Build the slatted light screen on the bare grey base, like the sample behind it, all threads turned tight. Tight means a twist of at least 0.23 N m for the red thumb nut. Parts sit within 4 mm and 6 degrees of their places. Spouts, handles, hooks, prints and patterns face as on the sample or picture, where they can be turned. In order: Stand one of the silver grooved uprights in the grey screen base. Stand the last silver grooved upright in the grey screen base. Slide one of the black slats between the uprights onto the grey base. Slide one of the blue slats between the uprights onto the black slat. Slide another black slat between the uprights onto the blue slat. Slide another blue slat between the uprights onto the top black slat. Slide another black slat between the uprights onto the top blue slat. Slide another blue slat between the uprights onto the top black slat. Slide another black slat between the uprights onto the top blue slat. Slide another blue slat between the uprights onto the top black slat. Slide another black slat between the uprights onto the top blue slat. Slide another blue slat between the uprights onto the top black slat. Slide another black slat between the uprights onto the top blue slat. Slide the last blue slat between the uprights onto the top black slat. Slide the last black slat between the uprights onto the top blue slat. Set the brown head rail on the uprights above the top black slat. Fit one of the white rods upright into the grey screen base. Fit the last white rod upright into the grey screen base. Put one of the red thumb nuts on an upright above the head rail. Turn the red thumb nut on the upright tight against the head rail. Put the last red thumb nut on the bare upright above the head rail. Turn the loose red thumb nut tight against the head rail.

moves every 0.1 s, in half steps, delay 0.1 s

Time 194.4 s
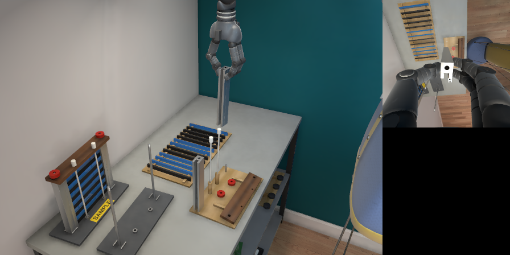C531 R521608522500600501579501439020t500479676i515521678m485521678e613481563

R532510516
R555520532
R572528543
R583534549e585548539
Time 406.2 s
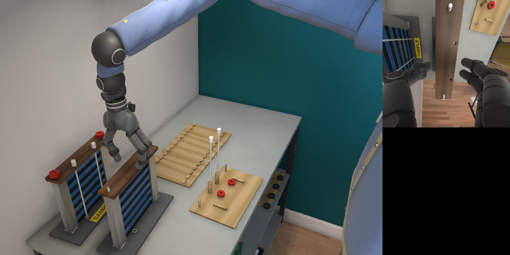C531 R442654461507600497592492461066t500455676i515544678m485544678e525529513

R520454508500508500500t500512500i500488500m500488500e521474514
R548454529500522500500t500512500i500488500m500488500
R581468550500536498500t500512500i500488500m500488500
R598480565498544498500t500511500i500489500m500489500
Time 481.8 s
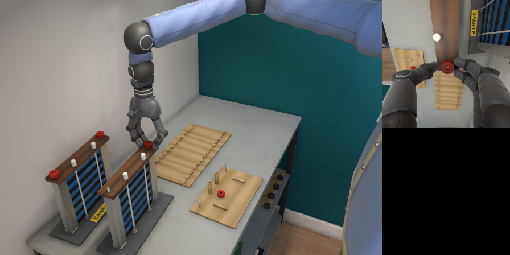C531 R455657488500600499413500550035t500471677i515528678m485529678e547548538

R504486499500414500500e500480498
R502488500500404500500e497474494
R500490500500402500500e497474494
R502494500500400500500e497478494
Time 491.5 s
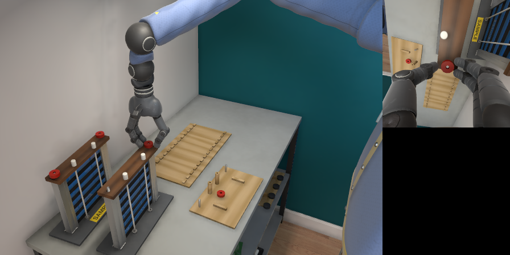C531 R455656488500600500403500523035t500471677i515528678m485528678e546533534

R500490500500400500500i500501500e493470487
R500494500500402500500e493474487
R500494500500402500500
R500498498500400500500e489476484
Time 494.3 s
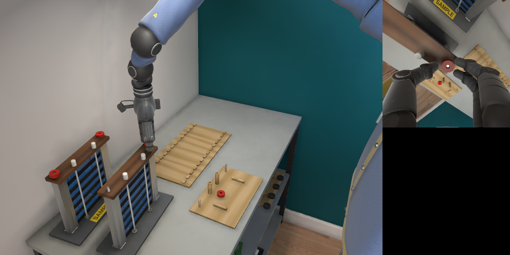C531 R455656488500600500481500598035t500471677i515528678m485528678e536495508

R502500498500470500500
hold
hold
Rt500502500i500498500m500499500
Rt500505500i500495500m500495500
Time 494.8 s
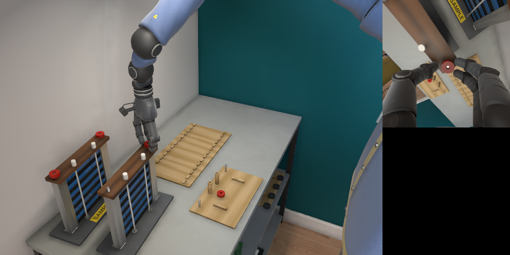C531 R455657488500600500453500588035t500471677i515528678m485528678e535495507

Rt500505500i500495500
Rt500505500i500495500m500495500
Rt500505500i500495500m500495500
Rt500505500i500499500m500501500
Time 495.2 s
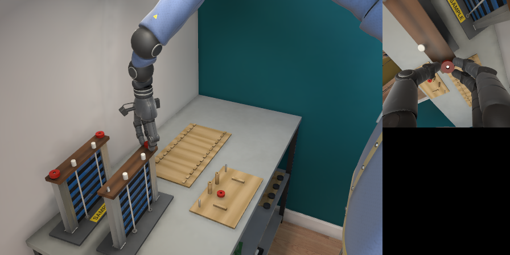C531 R455657488500600500453500588025t500476677i515524678m485524678e535495507

Rt500502499i500498499m500499499
Rt500504498i500496499m500496499
R502498498500502500500t500507497i500493498m500493498
R501498496500530500500m500493498e505530527
R499498494500570500500t500508497i500493498m500493498e523580575
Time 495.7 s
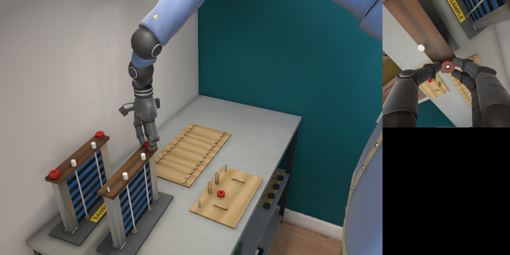C531 R455657488500600500456500590022t500478676i515523678m485523678e535495508

R497498496500596500500e532618600
R498498498500604500500t500506498m500492498
R500498498500596500500
R499496494502556500500m500494498
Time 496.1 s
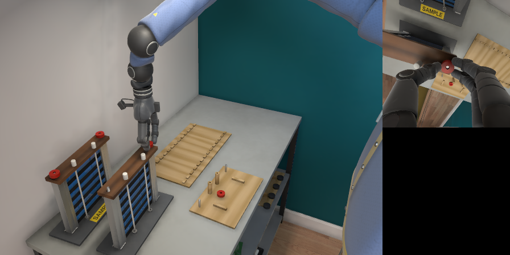C531 R454657488500600500514501599021t500478676i515521678m485523678e541512523

R501496494500520500500
Ri500496499m500495499
Ri500494498m500494498
R502498498500508500500m500493498
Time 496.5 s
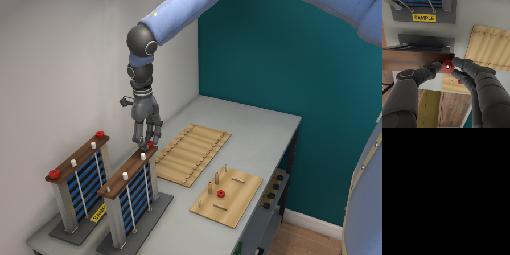C531 R454657488500600500539500592022t500478676i515522678m485523678e542515525

R500498498500546500500
R500496498500582500500
R500496498502600500500
R500498498502604500500
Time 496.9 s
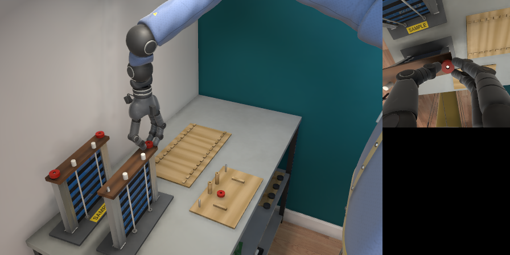C531 R454657488500600500572500569022t500478676i515522678m485523678e542519527

R500496498500580500500
R501496496500540500500
R501496496t500506498i500496499m500495499
hold
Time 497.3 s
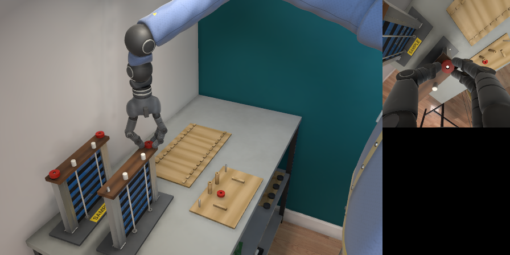C531 R454657488500600500596500529022t500478676i515522678m485523678e543525530

hold
Rt500505498
R502498498500522500500t500507498i500495498m500494498
R502496498500562500500i500494498e502522508
R502496498500592500500
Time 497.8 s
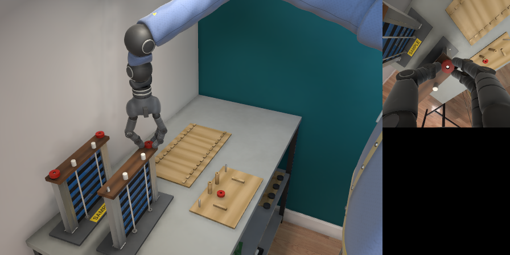C531 R454657488500600500596500527022t500478676i515522678m485523678e543526530

R502496500500600500500e502532510
R502496500500598500500t500508497
R502496498502568500500
R501496496502528500500
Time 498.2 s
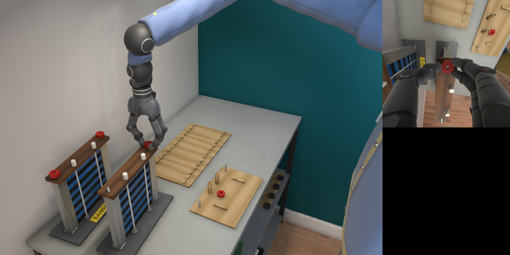C531 R454657489500600500590500456021t500478677i515521678m485522678e545531533

hold
R501496496
R501496496500502500500
R502496498500532500500
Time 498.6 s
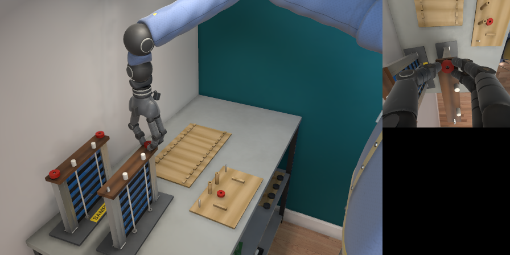C531 R454657489500600501583500444021t500478677i515521678m485522678e545532533

R502496498500570500500
R504496497500592500500e504530509
R504496497500598500500
R504496497500594500500e501528506
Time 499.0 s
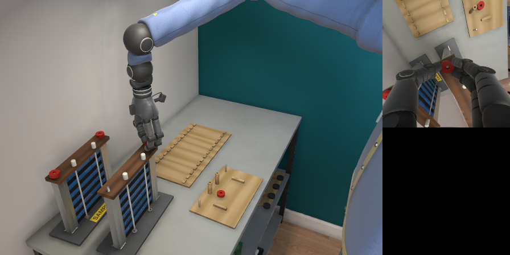C531 R454657489500600500553500415021t500478677i515521678m485522678e545536535

R503496495500558500500
R501496496500522500500
hold
hold
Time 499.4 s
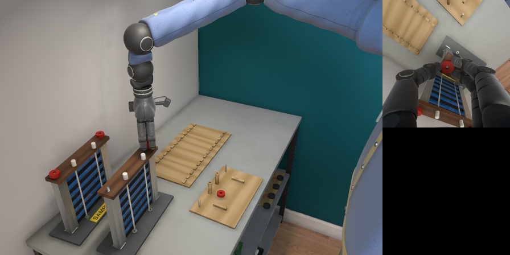C531 R454657489500600500510500401021t500478676i515521678m485522678e546540536

hold
R503496495500540500500
R503496495500580500500e501524504
R503496495500598500500
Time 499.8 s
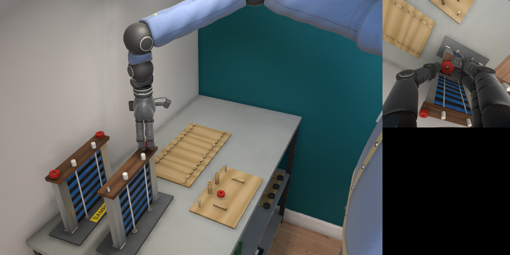C531 R454657489500600500491500400021t500478676i515520678m485522678e546541536

R503496495500600500500
R503496495500590500500e503524506
R501496496500552500500i500498499
R499496496500518500500
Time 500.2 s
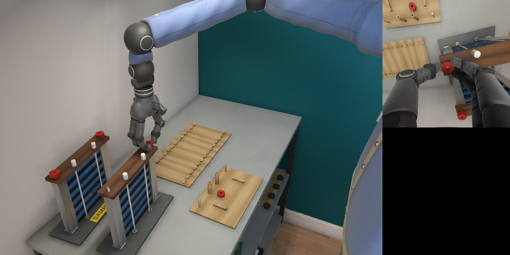C531 R455657489500600500432500426020t500478676i515519677m485522678e547546537

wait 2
Rt500505499i500499500m500496499
Rt500501500i500499500m500499500
Rt500499500i500501500m500501500
Rt500498500i500503500m500503500
R500496498t500497500i500505500m500504500
Rt500495499i500508500m500505500
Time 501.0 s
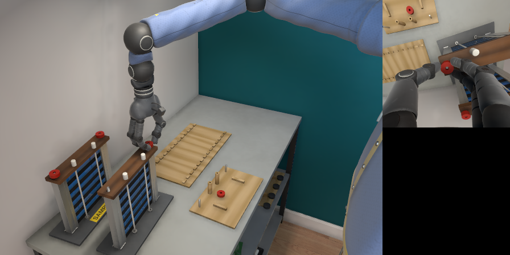C531 R455657489500600500430500428023t500476677i515519677m485523678e547546537

Rt500495499i500508500m500503500
Rt500497500
R502494498500490500500e497488496
R502490498500460500500e491436483
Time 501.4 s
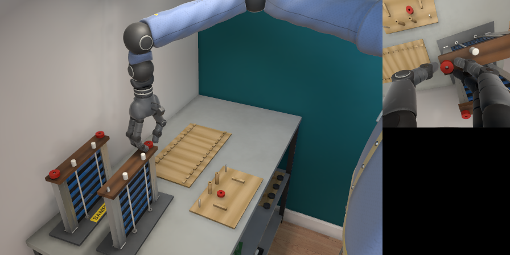C531 R455657489500600500430500428034t500471676i515527677m485527678e547546537

R502486498500432500500e490414478
R500488498500418500500e490442482
R500496498500416500500i500500501e491474487
R500504500500416500500
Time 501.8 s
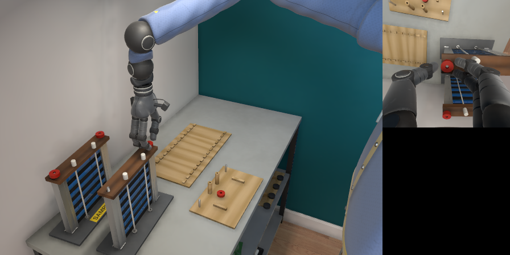C531 R455655489500600500466500406035t500471677i515529677m485528678e546532534

R500506498500424500500
R499504496500454500500i500499500
hold
hold
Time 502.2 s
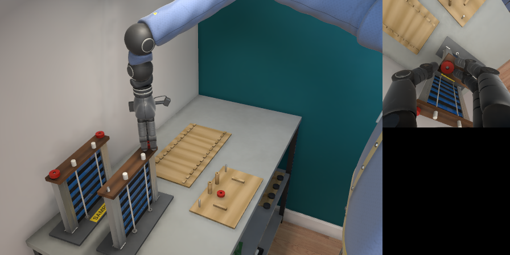C531 R455657490501600500515500401035t500471677i515529678m485528678e544529532

hold
R502496498t500505500i500494500m500496500
hold
Rt500505500i500494500m500496500
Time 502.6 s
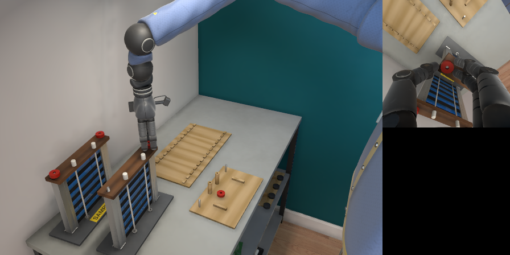C531 R454657489501600500517500401033t500472677i515527678m485527678e544529532

Rt500505500i500494500m500496500
Rt500505500i500494500m500496500
Rt500501500i500499500m500495500
Rt500507498i500494498m500496499
Rt500518492i500486494m500488495
Rt500526488i500480491m500482492
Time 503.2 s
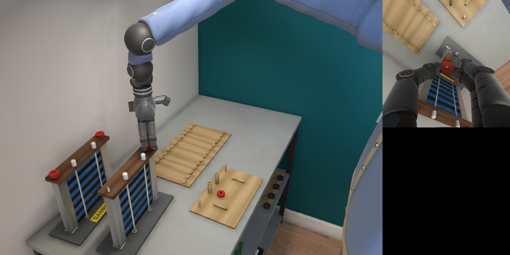C531 R454657489501600500517500401022t500477677i515520679m485522678e545529532

Rt500520491i500484493m500486494
Rt500520492i500484494m500485495
hold
R501496496
R501498496
R501500496
hold
Rt500522491i500483494
R501500496500508500500t500524489i500481493m500482494
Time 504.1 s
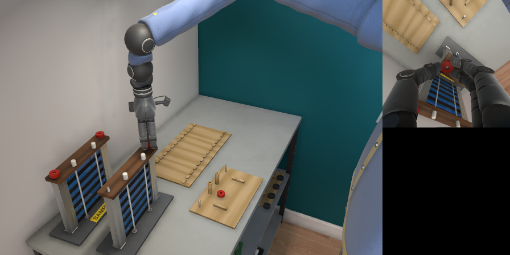C531 R454657489501600500517500401018t500479676i515519678m485521677e545529532

R501500496500518500500t500527487i500479491m500480492e498506500
R501500496500526500500t500528486i500478491m500479492
R501500496500528500500
R501500496500520500500
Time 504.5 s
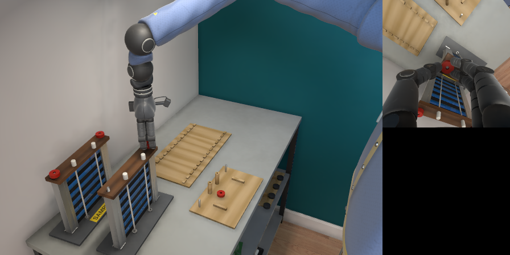C531 R455657489501600500506500400017t500479676i515518677m485520677e545530533

hold
hold
R501500496502522500500
R501500496502538500500
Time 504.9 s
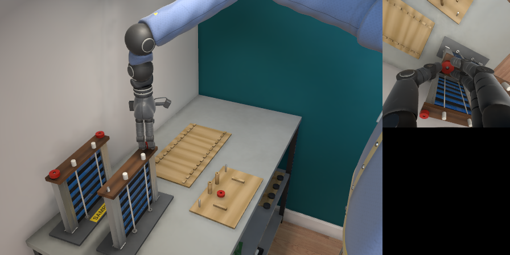C531 R455657489501600499498500400017t500480676i515518677m485520677e545531533

R501500496500530500500
hold
R501500496500506500500
hold
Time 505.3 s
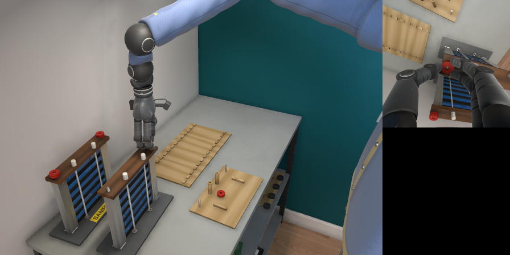C531 R455657489501600500481500402017t500479676i515518677m485520677e545533534

hold
R501500496502516500500
R501500496502528500500
R501500496500522500500
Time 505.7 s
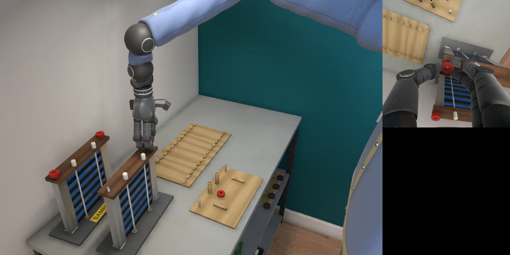C531 R455657489501600500478500403017t500479676i515518677m485520677e545533534

hold
hold
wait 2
Rt500522491i500484494m500484494
Rt500507497i500494498m500494498
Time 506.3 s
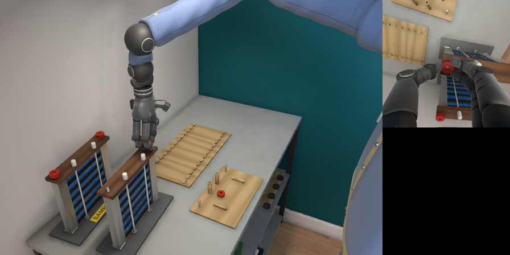C531 R455657489501600500470500405018t500479676i515518678m485521677e545534534

Rt500499500i500501500m500501500
Rt500498500i500502500m500502500
Rt500498500i500503500m500503500
Rt500497500i500504500m500504500
Rt500494500i500509500m500506500
Ri500510500m500506500
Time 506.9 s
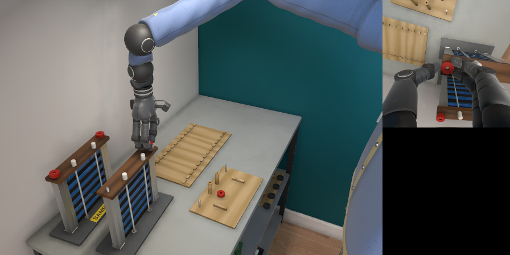C531 R455657489501600500469500405026t500475676i515521677m485525677e545534534

Ri500507501
R502496498i500502501m500503501
Rm500502501
Ri500499500m500499500
Rm500498500
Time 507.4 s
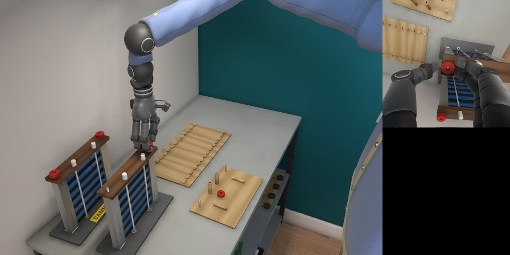C531 R455657489501600500468500405036t500470676i515529678m485529678e545534534

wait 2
Rt500502500i500498500m500499500
Rt500508498i500494498m500494498
R502486498t500514496i500489497m500489497e500492498
R502464498t500498501i500501501m500500501e504478497
R501444496500492500500m500503502
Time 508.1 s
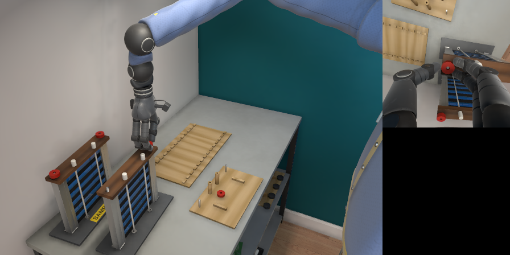C531 R455657489501600500468500405023t500478674i515523676m485524677e546533534

R501438496500478500500
R514456497500460500500i500502500m500502500
R534490497500446500500
R556518495500438500500e525492515
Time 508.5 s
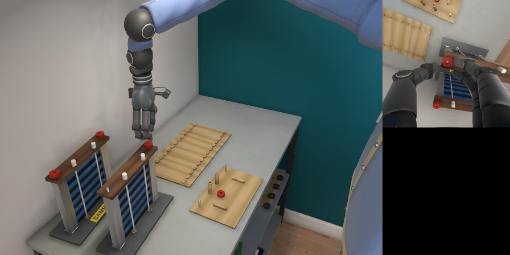C531 R456646489500600500484500401033t500472677i515527678m485526678e548526534

R572530494500436500500
R578530495500436500500
R582532494500436500500
R580532495500434500500
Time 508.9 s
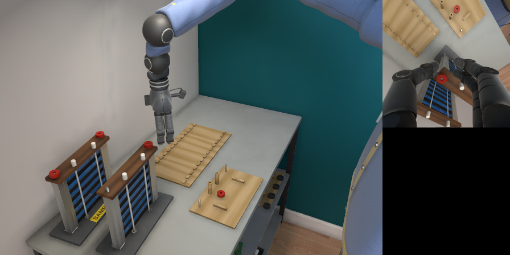C531 R470652489500600500530500405033t500471677i515527678m485527678e556524539

R578536495500436498500e537506523
R575542496500436498500e532508520
R569546497500436500500e530514519
R565550498500436500500
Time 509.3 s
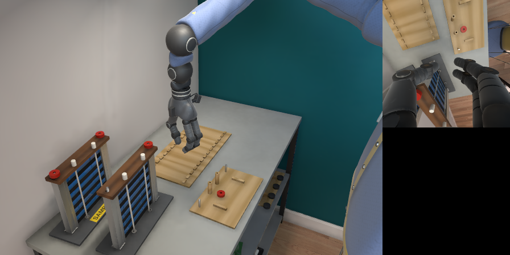C531 R486660489500600501571500430033t500471677i515527678m485527678e564525544

R559552501500436500500
R555558500500436500500e530558527
R553564500500434500500e535574532
R551568502500436500500e539586531
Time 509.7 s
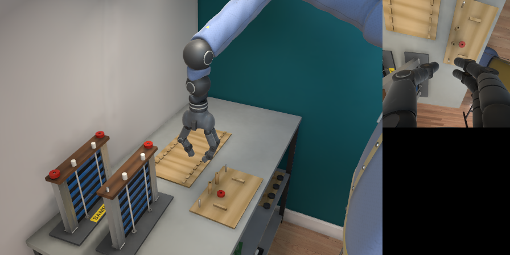C531 R499672489500600501596501471033t500471677i515527678m485527678e570532549

R547566503500436500500e533570524
R549566501500436500500e530558519
R549564501500434502500e541570521
R547566501500440500500e536570517
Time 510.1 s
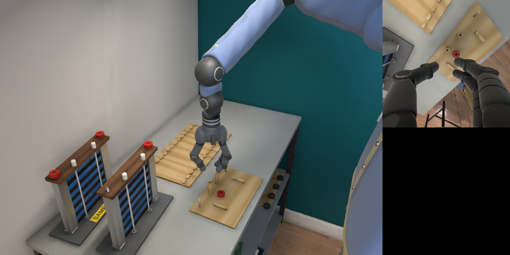C531 R508685490500600500599500513033t500471677i515527678m485527678e576546554

R537566501500452500500
R524562499500466502500
R514554497500482502500
R506534499500494500500
